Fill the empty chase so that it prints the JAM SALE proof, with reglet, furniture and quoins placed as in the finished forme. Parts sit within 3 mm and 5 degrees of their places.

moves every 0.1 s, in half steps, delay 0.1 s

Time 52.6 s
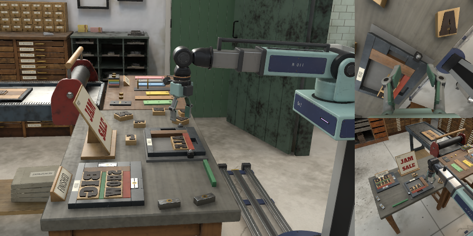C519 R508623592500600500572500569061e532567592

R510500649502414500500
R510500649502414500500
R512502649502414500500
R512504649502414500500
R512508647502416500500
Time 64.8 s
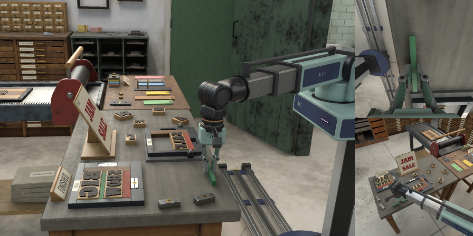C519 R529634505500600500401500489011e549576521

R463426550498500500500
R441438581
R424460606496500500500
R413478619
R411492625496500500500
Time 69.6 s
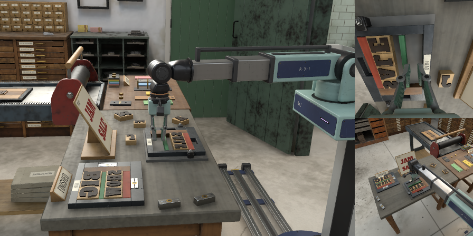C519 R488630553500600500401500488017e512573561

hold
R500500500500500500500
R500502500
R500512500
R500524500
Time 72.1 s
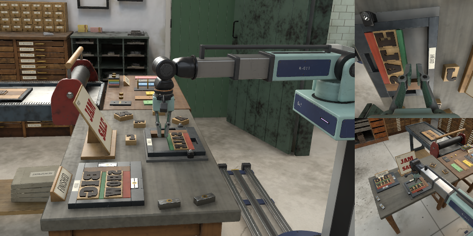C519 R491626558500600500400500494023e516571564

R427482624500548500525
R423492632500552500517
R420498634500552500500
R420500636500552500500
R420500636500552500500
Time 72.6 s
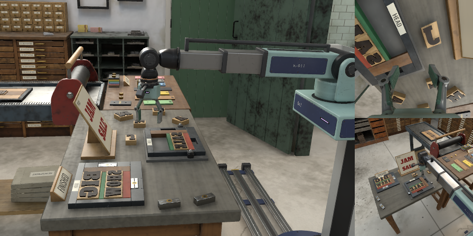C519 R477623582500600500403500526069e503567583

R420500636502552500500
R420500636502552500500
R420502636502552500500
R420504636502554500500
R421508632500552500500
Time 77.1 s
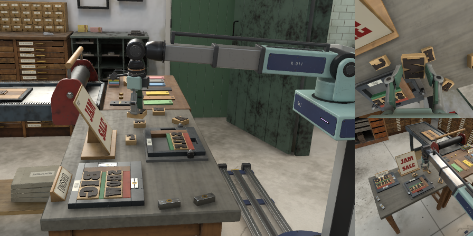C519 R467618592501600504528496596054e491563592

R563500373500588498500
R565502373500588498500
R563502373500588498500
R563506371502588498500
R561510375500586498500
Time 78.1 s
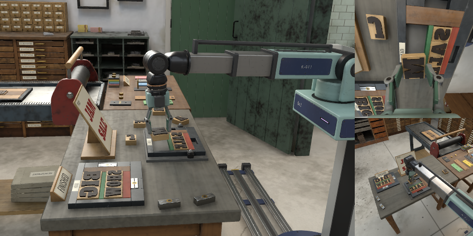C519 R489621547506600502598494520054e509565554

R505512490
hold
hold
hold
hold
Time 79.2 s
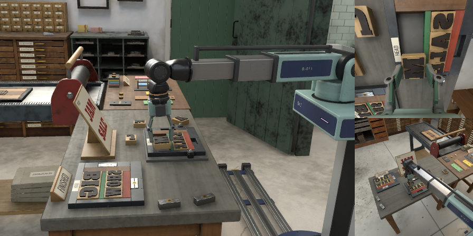C519 R491627543507600501599493513054e510570551

R500520496
R502518494
R502514496
hold
R500504500
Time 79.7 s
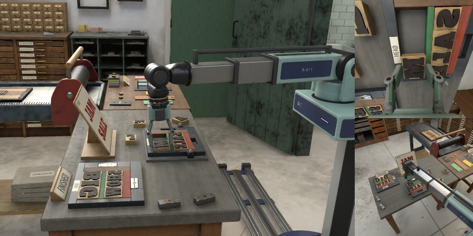C519 R491630543507600501599493513054e510573550

hold
hold
R500502500500500500510
R500502500500500500506
hold
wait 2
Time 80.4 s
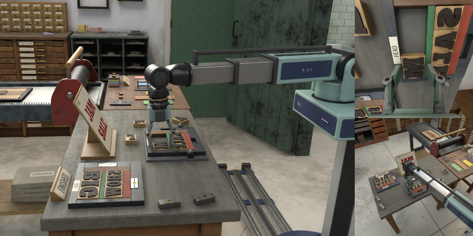C519 R491631543507600501599493513060e510574551

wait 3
R502484504500502500500
R503472512500504500503
R508460538500512500500
R514462567500522502506
R522470603500532502500
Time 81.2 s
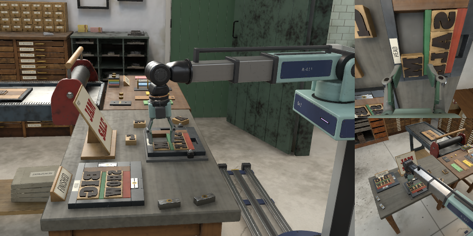C519 R491628544507600501599493511062e511571552

R529478628500540504503
R534488644500546504500
R536496650500548504500
R536498652502548504500
R536500652502548504500
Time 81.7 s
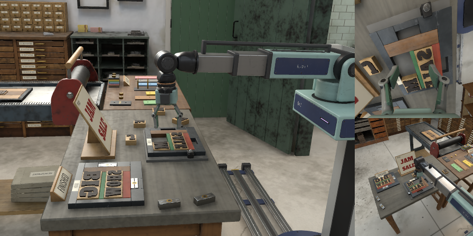C519 R496623568505600499599495485069e518567574

R536500652502548504500
R536502654502550504500
R536504654504550502500
R534508650504548502500
R531510634504542502500
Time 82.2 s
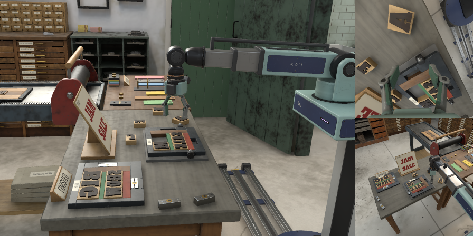C519 R503624598502600498588498453069e527568600

R526514612502534502500
R520516581502526502500
R513516555502518502500
hold
R503506514
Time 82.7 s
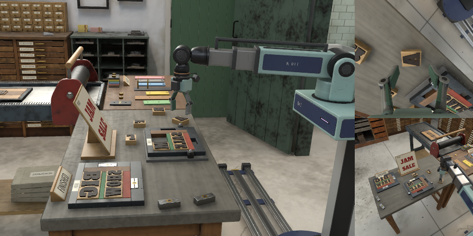C519 R508626619500600499575500434069e533570617

hold
hold
hold
R498512500
R498526500
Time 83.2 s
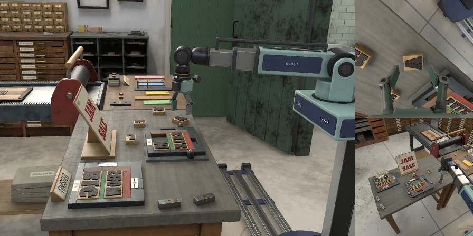C519 R508627621500600500574500433069e533570618

R498536502
R500536502
R500528500
R500518500
hold
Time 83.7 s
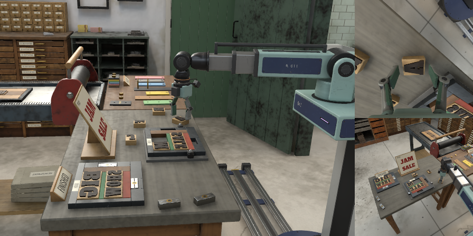C519 R508633621500600500574500433069e533575618

hold
hold
R500500500500500500474
hold
hold
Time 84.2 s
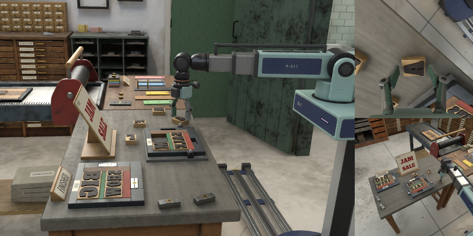C519 R508634621500600500574500433062e533576618

hold
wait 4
R500486500
R500468498
R498444494500496500500
R495428482500492498500
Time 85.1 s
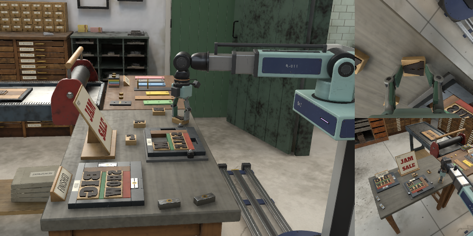C519 R508632621500600500574500433054e533575618

R485426449500480498500
R475436414498466498500
R464456384498456496500
R461474368496450496500
R458490361496448496500
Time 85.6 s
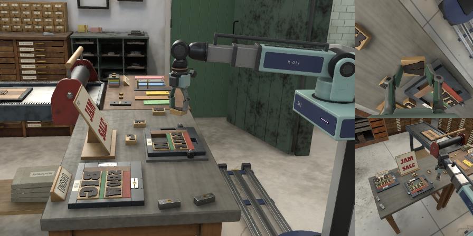C519 R505619610501600500583499444054e529564609

R460498360496446496500
R460500360498446496500
R460502360498446496500
R458506361498446496500
R459510364498446496500
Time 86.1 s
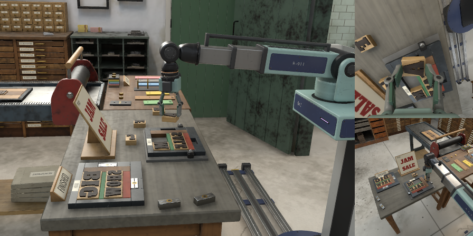C519 R497618583504600500597496477054e519563586

R463514378498452496500
R470516398498460496500
R478518427500472498500
R487518453500482498500
R493516476500490500500
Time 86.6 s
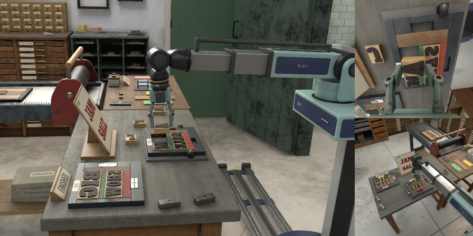C519 R490621560507600501599493508054e510565566

R497512488
hold
hold
hold
hold
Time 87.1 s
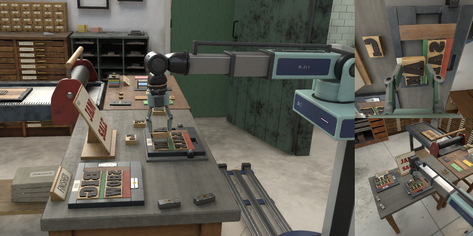C519 R489623557507600501599493513054e509567563

R500514502
R500526502
R498528502
R496520500
R496516498
R498518498
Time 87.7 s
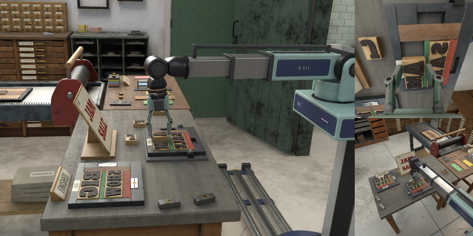C519 R489627557507600501599493513054e509570563

R500520496
R502518494
R502514494
R502510496
hold
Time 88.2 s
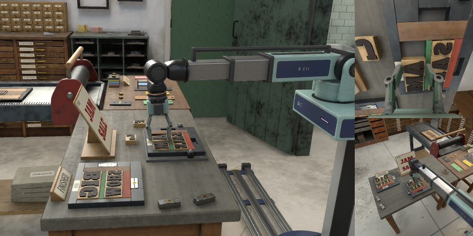C519 R489630556507600501599493513054e509573563

hold
hold
R500502500500500500510
R500502500500500500506
hold
hold
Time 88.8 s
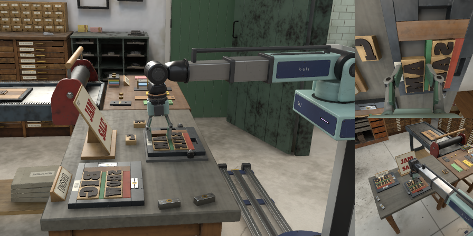C519 R489631556506600501599493512061e509574563

hold
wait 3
R496488502500494500500
R492476504500486500504
R478470507500464500500
R465472512498440502509
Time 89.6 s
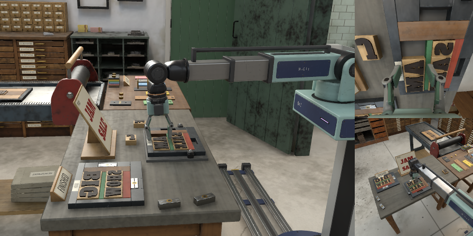C519 R488630557507600501599493515060e509573563

R449480517498414504500
R439484521498396504500
R431490522498384504500
R429494524498378504500
R426500526496376504500
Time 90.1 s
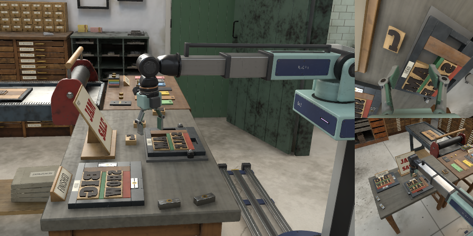C519 R479625560504600503577496564069e501569564

R430502526496378504500
R437506523496392502500
R447508517496408502500
R461508514496432500500
R473508509498452500500
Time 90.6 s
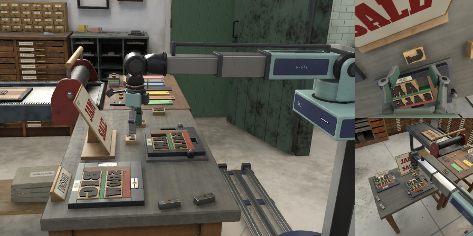C519 R466626564500600501511499599069e491569569

R486506505498472500500
R492504502
hold
hold
hold
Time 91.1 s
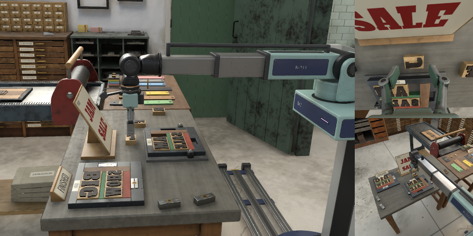C519 R463627565500600500489500599069e487570570

R500514500
R500526500
R500536500500498500500
R500536500
R500528500
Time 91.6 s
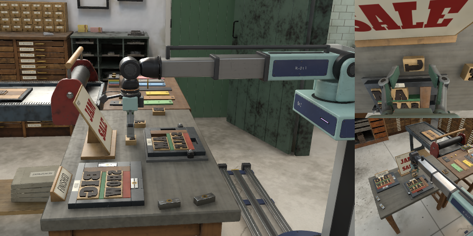C519 R463631565500600500488500599069e487573570

R500518500
hold
R500504500
hold
R500502500500500500474
hold
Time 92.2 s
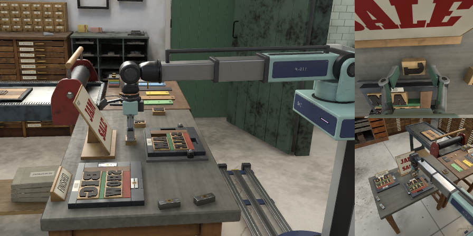C519 R463634565500600500488500599069e487576570

R500500500
hold
hold
hold
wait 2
R500486500
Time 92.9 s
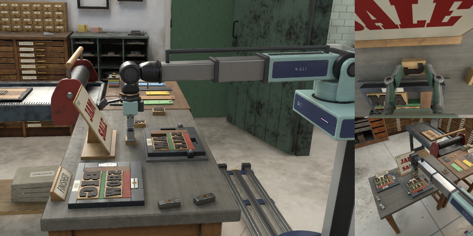C519 R463634565500600500488500599054e487576570

R502468500500502500500
R506448500502512500500
R514436501502526500500
R530440504504552500500
R544454504504578500500
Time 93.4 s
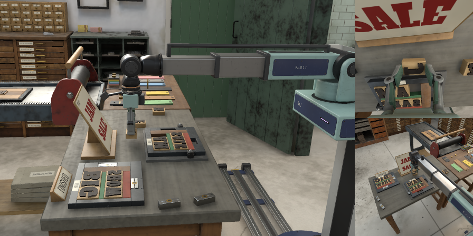C519 R464626566500600500496500600054e488571570

R556470505504598498500
R562482505504608498500
R564492506504612498500
R564496508504612496500
R564500508504612496500
